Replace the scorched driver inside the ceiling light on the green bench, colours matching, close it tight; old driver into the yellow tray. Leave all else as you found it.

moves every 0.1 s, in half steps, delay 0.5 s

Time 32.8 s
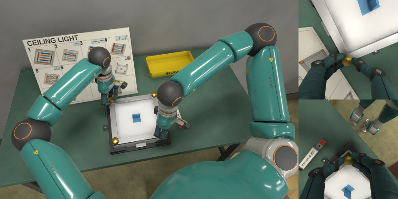C554 R516664337500600500452500413016t500481645i512514646m488516646e579586370 L462665373500600500474500403015t500516645i512483646m488483646e422619311

R498500499498390499500e496522509 L499500502500390500500
R496498499500390500500m500490496 L499500502499390497500t500489496
R497498497500390500500t500513495i500490496m500489496 L499500502501390498500e500490500
R497500497498390499500t500514494i500489495m500488495 L499500502500390500500
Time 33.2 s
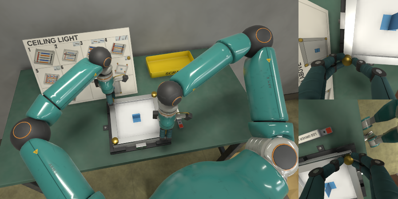C554 R515664337500600500506500400016t500482645i512514646m488515646e579589372 L462665373500600500530500405015t500516645i512484646m488484646e422618310

R499500497498390499500i500488495 L497500501500390500500
R499500497498390499500e493522506 L497500501500390500500
R498498495498390499500 L498500499500390500500
R500498496498390499500e496516505 L498500499500390500500t500486494i500509497m500508497
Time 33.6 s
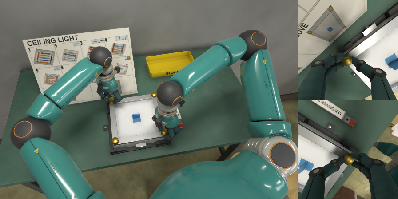C554 R515664337500600500578500437016t500482645i512514646m488515647e578595374 L463665373500600500590500457015t500516645i512484646m488484646e423617311

R500500496498392499500 L498500499498392499500t500485494i500510497m500510497
R500500496498390499500 L496498499499390497500t500483493i500511496m500511496e500486496
R500498496498388499500 L496500499500388500500
R500498496498390499500 L499500497500392500500m500510497
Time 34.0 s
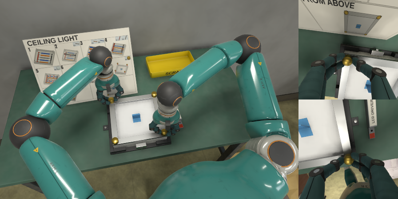C554 R515664337500600500599500514015t500482645i512514646m488515646e577600377 L463665374500600500593500538015t500517645i512484646m488484646e423616311

R501500496498390499500e497516503 L499498497500392500500
R501498496498390499500 L497498497500390500500
R501498496498390499500 L499498497500390500500
R501500498498390499500 L499500497498390499500
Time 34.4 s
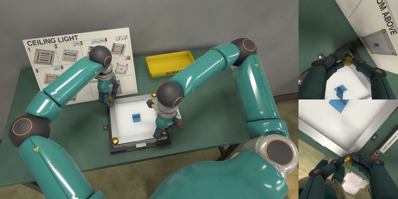C554 R515664336500600500556500583015t500483644i512514646m488515646e577605378 L462665374500600500535500594015t500516645i512484646m488484646e423614310

R501498498499390497500e494518504 L500500496501390498500e500486496
R501498498499390497500 L501498496500390500500t500485494i500510497
R501498498498388499500 L501498496500390500500t500484493i500511496m500511496
R501498498498388499500e497518503 L501500496501390498500
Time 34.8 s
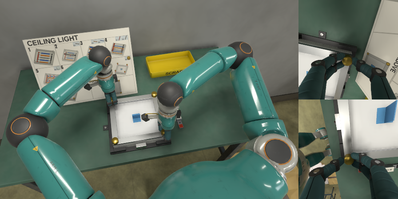C554 R516664336500600500468500595015t500483644i512514646m488515646e576611379 L462665374500600500446500584015t500516645i512484646m488484646e423612310

R498498499498396499500 L501498496501396498500
R498498499500424500500 L503498499498424499500
R501500498500456500500t500511496i500492497m500491497 L503500499498454499500t500488495i500508497m500509497
R501498498501474498500t500504499i500498499m500497499 L503498499500472500500t500496498i500503499m500503499
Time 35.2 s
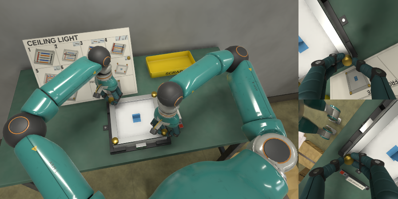C554 R516664337500600500413500550015t500483644i512514646m488515646e575614380 L462665374500600500404500527015t500516645i512484646m488484646e423610309

R499498497501482498500t500499500i500501500m500501500 L503498499500484500500t500501500i500499500m500499500
R501498498500496500500t500498500i500502500m500503500 L502498501500498500500t500502500i500498500m500498500
R500496500500512500500t500498499i500504500m500504500 L500496500500512500500t500503500i500496500m500497500
R500496500500522500500t500497499i500505500m500505500 L500496500500522500500t500503500i500495500m500496500
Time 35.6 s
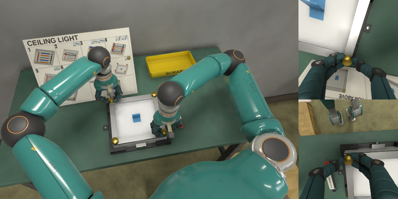C554 R516664337500600500402500480015t500482645i512513646m488515646e574619381 L462665373500600500410500457015t500516645i512484646m488484646e423608309

R500496500500532500500t500496500i500507500m500506500 L500496500500532500500t500505500i500495500m500494500
R500498500500562500500e506480500 L500498500500562500500i500496500m500496500
R501500498502594501500t500499501 L499500502500594500500e498506499
R501500498502610501500 L499500502502608501500
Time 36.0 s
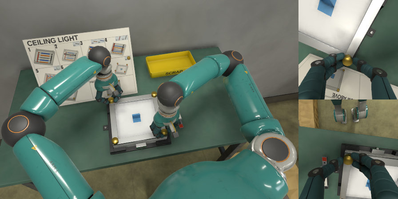C554 R516664337500600500406500467019t500479645i512515646m488516646e574619381 L462665373500600500416500446019t500519646i512483646m488482646e423608309

R501500498501612503500 L499500502502610501500
R500502500501612503500i500501500 L500502500499612502500
R498500499502610501500e505478498 L502500501500612500500
R498500499500612500500 L502500501500612500500
